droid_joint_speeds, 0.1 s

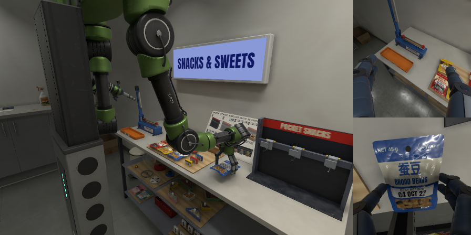R joints 13 13 77 40 -94 88, 531 -250 66, -4 0 -100, -14 -99 0, 97, tips 0 -58 146, 12 56 147, -12 56 147. L joints 75 -9 142 71 -108 64, 341 499 390, 71 41 -57, 50 -87 0, 126, tips 0 75 145, 12 -74 147, -12 -74 147. Torso joints 746. Base. Camera -251 -698 591, 66 71 -26, 73 -68 -1

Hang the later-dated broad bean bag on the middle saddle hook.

[0.29, -0.22, 0.80, 0.11, -0.26, -0.19, 0.35, 0.000, 0.000, 0.000, 0.000, 0.000, 0.000, 0.000, 0.000, 0.000, 0.00, 0.00, 0.00, 0.00, 0.00, 0.00, 0.00, 0.000, 0.000, 0.000, 0.000, 0.000, 0.000, 0.000, 0.000, 0.000, 0.000, 0.000, 0.000, 0.00]
